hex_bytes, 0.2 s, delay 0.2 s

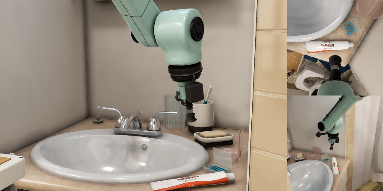R 102 182 736, 14 98 15, 92 -19 34, 40. Camera 324, 0 17 99, 100 1 0

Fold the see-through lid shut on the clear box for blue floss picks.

89794F9827A87FD94E000
